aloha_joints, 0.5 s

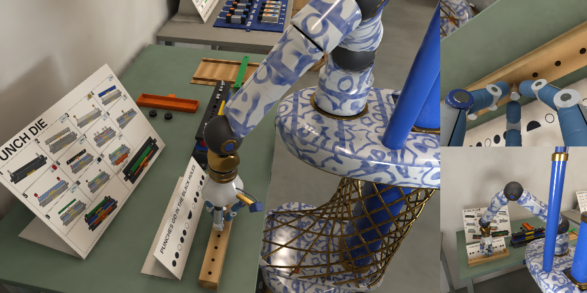R joints -79 46 -31 104 35 40 -1, 324 385 884, 1 0 -100, 87 49 1, 17, tips 0 -15 147, 14 8 147, -16 9 147. Torso joints 593. Base. Camera 233 854 1530, 15 -73 -66, -98 -20 0
[-1.379, 0.806, -0.537, 1.810, 0.609, 0.691, -0.021, 0.12, 0.000, -0.015, 0.147, 0.014, 0.008, 0.147, -0.016, 0.009, 0.147, 0.593, 0.000, 0.000, 0.000]

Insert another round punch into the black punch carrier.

[-1.383, 0.792, -0.544, 1.813, 0.600, 0.700, -0.016, 0.00, 0.000, -0.005, 0.145, 0.006, 0.003, 0.145, -0.008, 0.005, 0.145, 0.593, 0.000, 0.000, 0.000]
